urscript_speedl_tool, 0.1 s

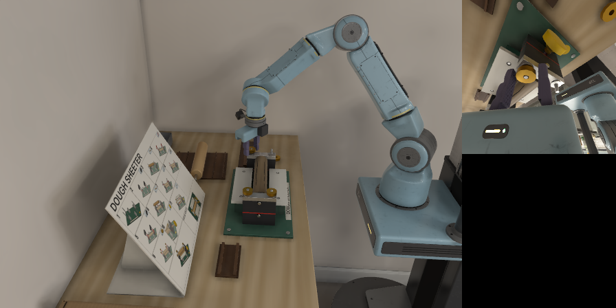R 76 659 1186, 1 100 1, 70 -2 72, 38. Base. Camera 783, 0 50 87, 100 1 0

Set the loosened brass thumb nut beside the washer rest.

speedl(in_tool([-0.034, -0.002, -0.003, -0.01, -0.01, 2.05]), a=5)
rq_move(121)
set_base([0.000, 0.000, 0.00])
